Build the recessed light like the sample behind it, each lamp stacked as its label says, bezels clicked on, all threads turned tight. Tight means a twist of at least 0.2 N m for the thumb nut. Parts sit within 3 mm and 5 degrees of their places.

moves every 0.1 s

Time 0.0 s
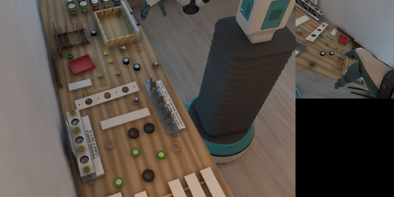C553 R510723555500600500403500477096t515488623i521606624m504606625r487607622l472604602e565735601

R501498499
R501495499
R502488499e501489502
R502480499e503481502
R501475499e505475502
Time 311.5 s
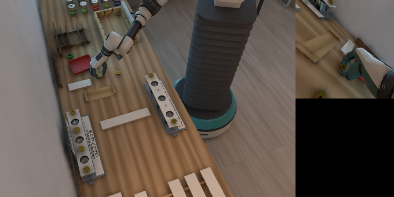C553 R435785508496600497414495450018t516529624i524562625m506562625r490540565l479539558e507727586

R501497501r500500497l501500497
R501490501r500500497
R501476500t502529489r500500497l500500498
R501460500r500500497l500500498
R505450498500499500500
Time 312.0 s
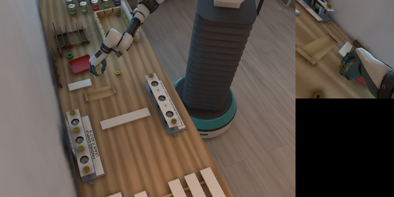C553 R435778508496600497414495450016t516530624i525562625m506562625r490540560l479539554e503723590

R512446496500496500500r500501497l500501498
R524455490500491500500
R536469483500485500500
R545484479500482499500r499501499l500501499
R549492477500480499500
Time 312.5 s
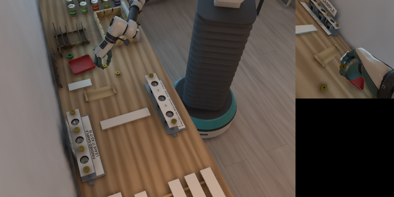C553 R448760502496600497424495435016t516530624i525562625m506562625r490541557l479541552e496712596

R549495476500480499500
R549496476500480500500r500501499l500501499
R549497476500480500500
R549497476500481500500
R550497476500480500500
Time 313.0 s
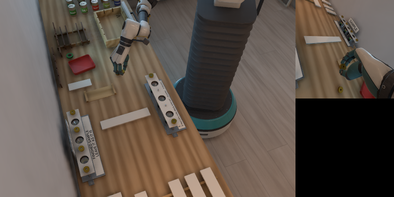C553 R472759490497600496450495414016t516530624i525562625m506562625r490542556l478542551e503723592

R550497476500480500500
R548497477500480500500
R549497476500480499500
R549497476500481500500
R548497476500481500500
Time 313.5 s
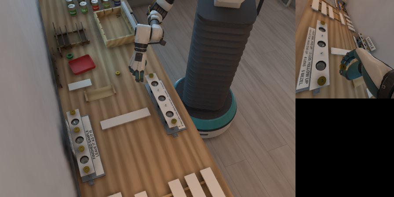C553 R496758478499600495481495402016t516530624i525562625m506562625r490542556l478542551e517735579

R547496477500481500500
R543497480500482500500
R534499485500486500500
R521502491500492500500
R510503496500496499500
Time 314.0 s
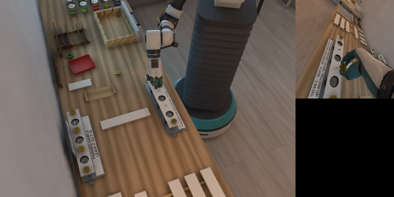C553 R514758469500600495508495400016t516530624i525562625m506562625r490542556l478542551e531741566

R504502499
R502499500
hold
hold
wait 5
R501498501500500501500
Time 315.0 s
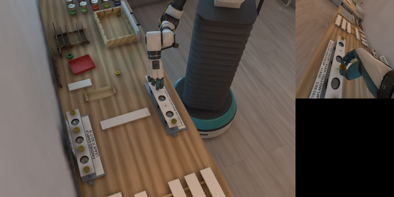C553 R515759469501600495509495401016t516530624i525562625m506562625r490542556l478542551e532741566

R501499501
R501502501
R500506502
R500509502
R501509502t501529489i497486495m500486494r500501499
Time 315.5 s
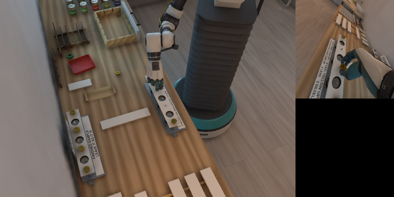C553 R515762469500600496509496401016t516530624i525562625m506562625r490542556l478542551e532741567

R502507501
R502505500
R501505500
R501504500
R501502501
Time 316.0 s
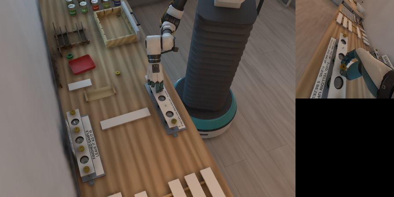C553 R515765469500600495509495401016t514530624i524561625m507562626r490543556l478542551e533742567

R501500501
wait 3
Rt504529489
hold
R500498502
hold
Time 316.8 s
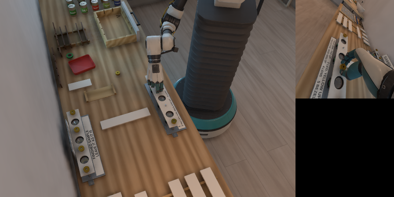C553 R515766469500600495509495401016t515530624i524561625m507562626r490543556l478542551e533742568

hold
hold
R501500501
R501501501500503500500
R501501501500520500500
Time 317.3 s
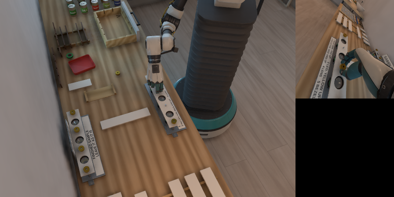C553 R515766469501600495508495400016t515531624i524562625m507563626r490543556l478542551e534743568

R501499501500539500500
R501499501500552500500
R501499501500556501500
R501499501501558501500
R501499501501559501500
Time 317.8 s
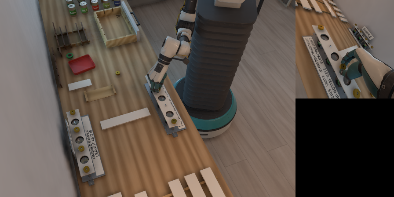C553 R515766469498600496433496426016t515530624i525562625m507562626r490543556l478542551e557747560

R501498501500551501500t504528489
R501498501500529501500
hold
hold
R500498501500500500500
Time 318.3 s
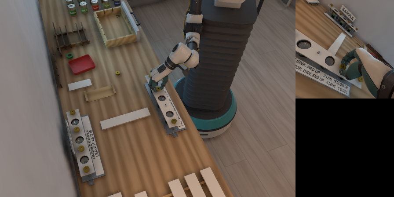C553 R515766469496600498407495464016t517530624i525562625m507562626r490543556l478542551e564744552

R499499501t502523492i497488496m499488495
R493500502500499500500t500509498i499496499m499495499
R486500500500497500500t500499500i500501500m500501500
R493501486500496501500t499498499i501504500m500504500
R506500471500495501500t499500499i501507501m501508501
